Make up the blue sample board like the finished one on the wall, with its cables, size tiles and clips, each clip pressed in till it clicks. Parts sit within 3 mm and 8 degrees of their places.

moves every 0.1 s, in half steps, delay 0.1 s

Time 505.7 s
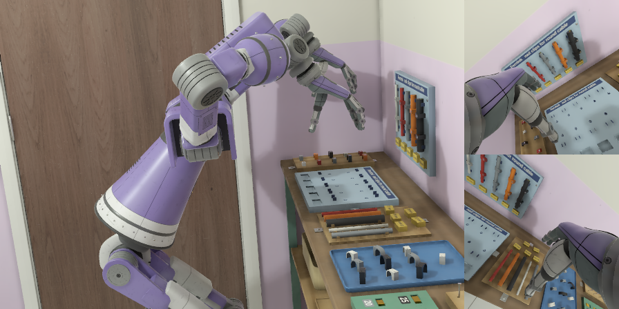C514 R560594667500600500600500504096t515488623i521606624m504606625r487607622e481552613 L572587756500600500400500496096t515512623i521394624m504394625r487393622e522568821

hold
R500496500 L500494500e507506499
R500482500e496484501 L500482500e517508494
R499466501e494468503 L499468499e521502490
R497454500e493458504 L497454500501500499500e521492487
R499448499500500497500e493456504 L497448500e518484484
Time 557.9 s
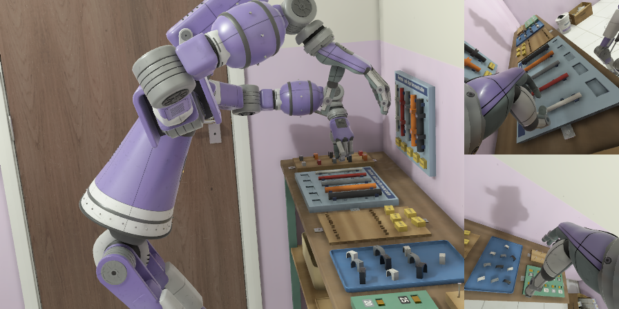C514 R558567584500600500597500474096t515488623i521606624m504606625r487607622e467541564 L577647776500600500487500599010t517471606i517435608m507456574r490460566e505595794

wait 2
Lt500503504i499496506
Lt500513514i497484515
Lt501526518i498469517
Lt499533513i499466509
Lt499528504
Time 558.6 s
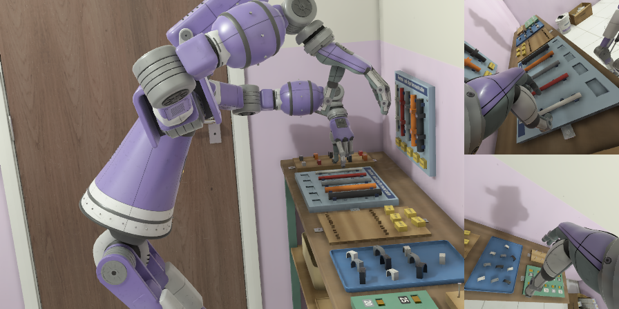C514 R558567584500600500597500474096t515488623i521606624m504606625r487607622e467541564 L576647776500600500487500599050t518496625i515404626m507456574r490460566e505595794

Lt497516499i501490498
Lt498507498
hold
L501498499t500494501i500502501
L503486492500496500500t500488501i500508501
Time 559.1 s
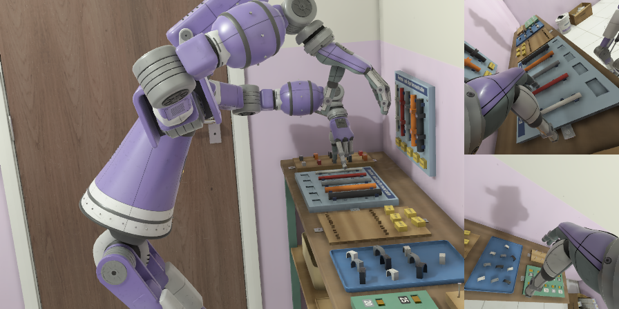C514 R558567584500600500597500474096t515488623i521606624m504606625r487607622e467541564 L577647776500600500487500599070t515511623i515394624m507456574r490460566e505595794

L504476479500490500500t500484501i500511502
L509482458500480500500t500488500i500512500e486492511
L514494435500470500500t500488500e484496510
L516500425499468499500t500487500
L516500425499466499500t500486500i500505499
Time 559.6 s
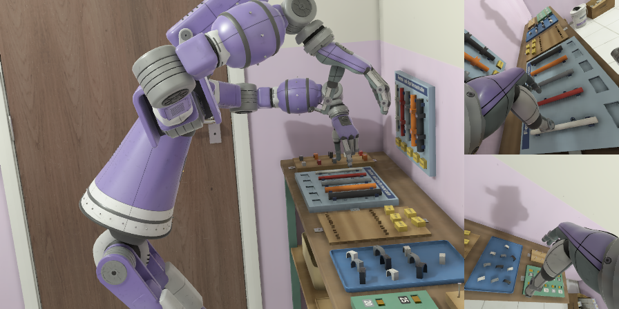C514 R558567584500600500597500474096t515488623i521606624m504606625r487607622e467541564 L579644762500600500467500594041t515489624i516410625m507456574r490460566e503594796

L517500424500464500500t500488500i500511500
L517500424500466500500t500491500i500513500
L517500424499466499500t500492500i500513500
L517500421499464499500t500499500i500512500
L517498421499464499500t500498500i500506500
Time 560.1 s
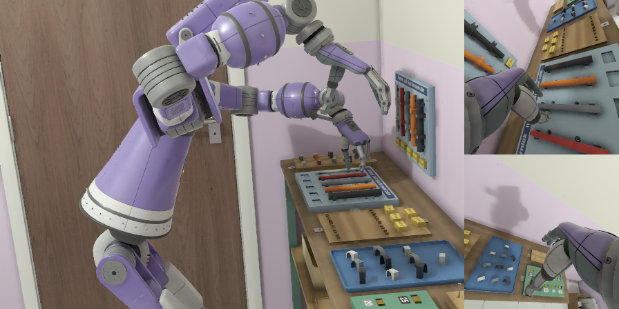C514 R558567584500600500597500474096t515488623i521606624m504606625r487607622e467541564 L584644741500600500438500578018t515475625i515427625m507456574r490460566e505596793

L516500422500464500500t500498500i500504500
L516500425500466500500t500498500e534506472
L517500421500464500500t500494499i500506499m500500499r500500498
L518498422500464500500t500499500i499500500m499500500r500499500
L517500424499464499500t500495499i500504499r500500499
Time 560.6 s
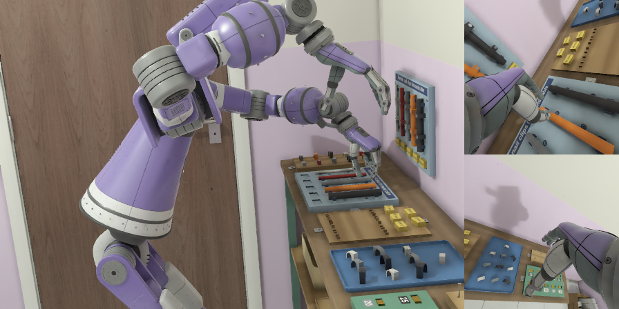C514 R558567584500600500597500474096t515488623i521606624m504606625r487607622e467541564 L589643717500600500414500551012t515472624i515433625m506456574r490460565e515599784

L517500424499464499500t500502500i500499500m500500501r500500501
L517500424500466500500
L517500421500466500500
L517502424500464500500
L516508422500466500500e537508418
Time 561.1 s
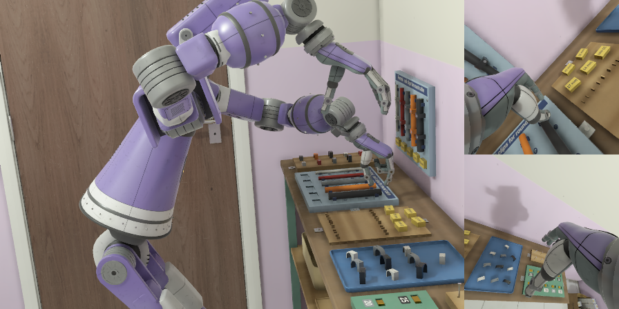C514 R558567584500600500597500474096t515488623i521606624m504606625r487607622e467541564 L594644696500600500402500520014t515473624i516433625m507456574r490460566e526605765

L514516426500470500500
L510526448501480499500
L503532472
L500522489
hold
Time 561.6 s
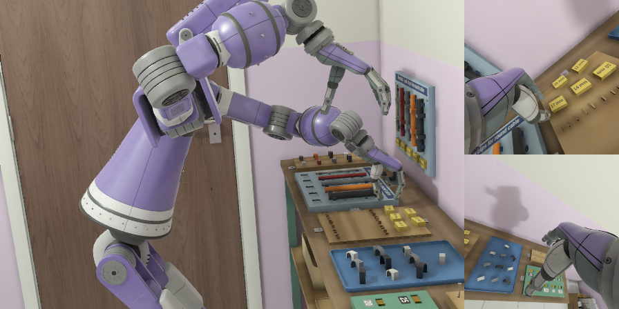C514 R558567584500600500597500474096t515488623i521606624m504606625r487607622e467541564 L596650686500600501400500508014t515474624i516433625m507456574r490460566e530607751

hold
hold
L499504482
L497508466
L499518473500498500500
L500528489
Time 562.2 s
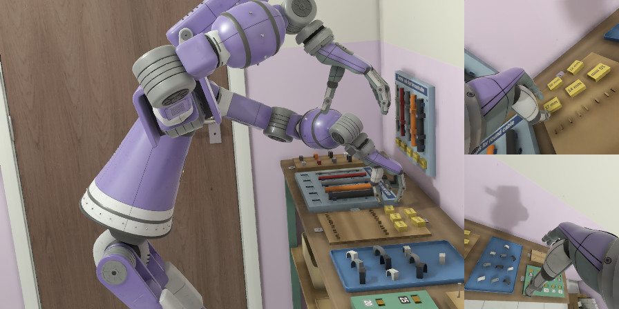C514 R558567584500600500597500474096t515488623i521606624m504606625r487607622e467541564 L595651681500600500400500508014t515474624i516433625m507456574r490460566e530609747

L500520497
hold
hold
hold
Lt500496500i500502500
hold
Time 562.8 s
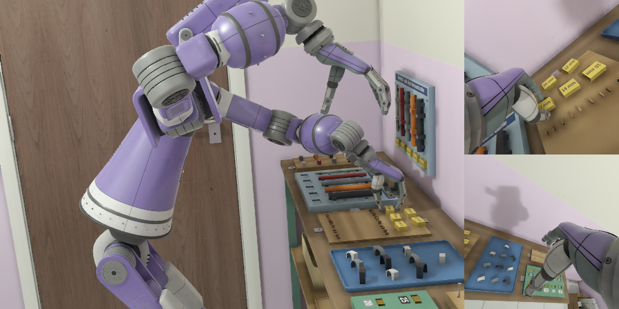C514 R558567584500600500597500474096t515488623i521606624m504606625r487607622e467541564 L595654681500600500400500507013t515473624i516433625m507456574r490460566e530610746

Lt500496500i500503500
Lt500496500
Li500503500
Lt500499500i500501500
Lt500494498i501506498m500500498r500500498
Lt501489496i502512496m500500497r500500497
L500490500t501487496m500500497
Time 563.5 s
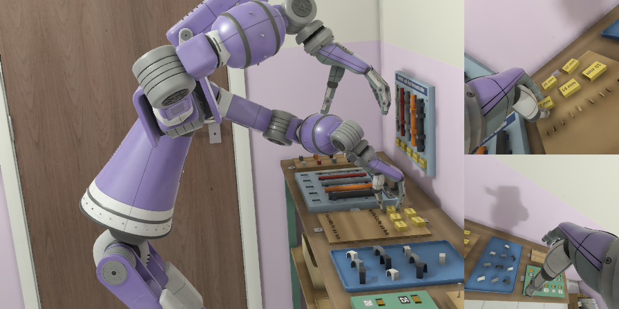C514 R558567584500600500597500474096t515488623i521606624m504606625r487607622e467541564 L595654681500600500400500507007t515469624i516435625m507456573r490460565e530610746

L500472500i501512497m500500497r500500497
L492456508m500500497r500500497e506480517
L477448523m500500497e503480534
L458460540500498500500m500500497r500499497e490492552
L439482558500496500500e474504571
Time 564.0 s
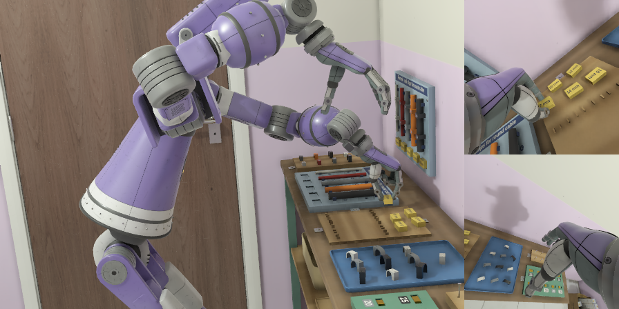C514 R558567584500600500597500474096t515488623i521606624m504606625r487607622e467541564 L592645684501600500400501507007t515468624i515436625m507456569r490460560e530606754

L428496569499494501500m500500497r500499497
L422500575500494503500
L424500573501496501500m500500497r500499498
L424502571501496501500
L421504573500494503500
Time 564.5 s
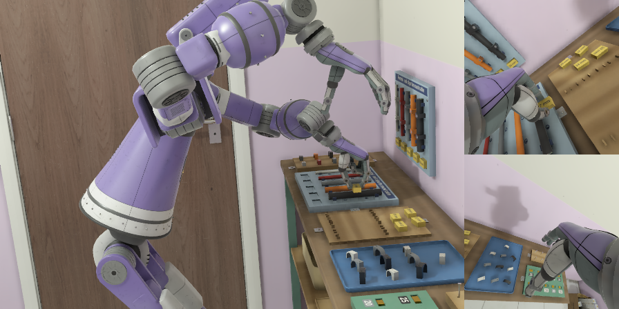C514 R558567584500600500597500474096t515488623i521606624m504606625r487607622e467541564 L570643705501600500400501502007t515468624i515436625m507456564r490458557e517609775

L424502573499494501500m500499498r500499499e438486576
L426506571500496500500e433478572
L428512569501496501500
L445522552
L475536525500498503500
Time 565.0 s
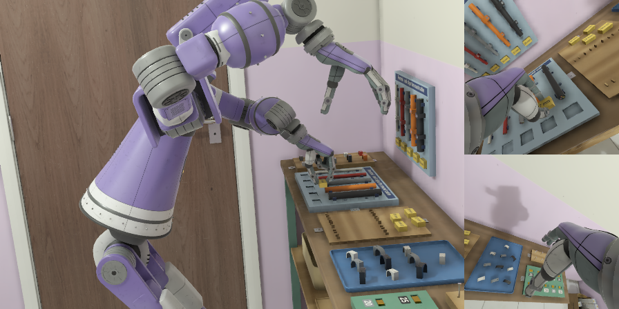C514 R558567584500600500597500474096t515488623i521606624m504606625r487607622e467541564 L552645723501600500400501498007t515468624i515436625m507455562r490457556e498604794

L494532506
L500516500
L500504500
hold
hold
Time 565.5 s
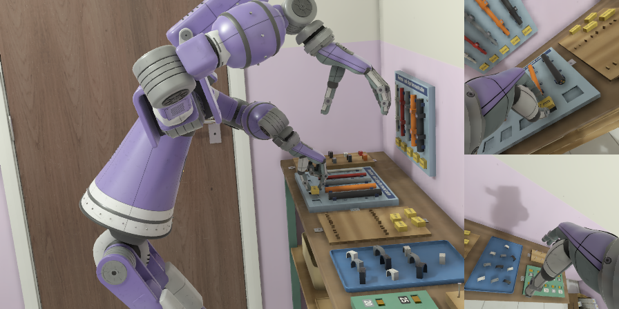C514 R558567584500600500597500474096t515488623i521606624m504606625r487607622e467541564 L550650724500600500400500497007t515468624i515436625m507455562r490457556e497606794

L497506500
L496512501500502500500
L496512501
L499508501
L501504501
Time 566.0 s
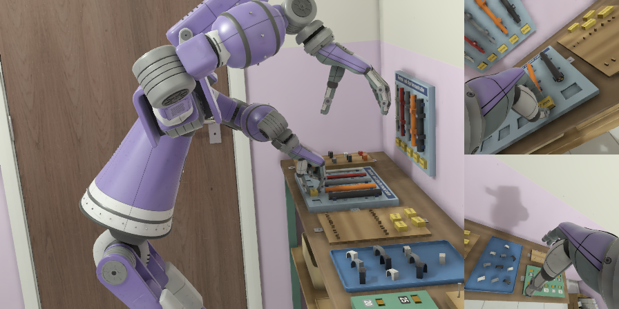C514 R558567584500600500597500474096t515488623i521606624m504606625r487607622e467541564 L549653725500600500400500498007t515468624i515436625m507455562r490457556e495606795

L503502500
L501502501
L497500503
L497500503
hold
